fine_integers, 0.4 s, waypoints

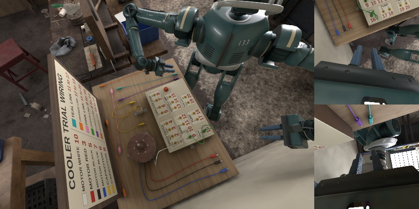R 166 -240 874, -51 68 -52, -80 -61 -1, 25. L 419 263 980, 9 -51 -85, -98 -19 0, 25. Base. Camera 698 -46 1598, -35 -23 -91, -40 91 -8
16553,-24011,87404,-21634,10625,12025,2541,41941,26250,98035,21036,-17399,5871,2542,0,0,0

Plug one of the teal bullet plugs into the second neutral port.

14071,-25408,80388,-21415,10705,12420,2541,41978,26260,98010,21043,-17403,5862,2542,1,9,4
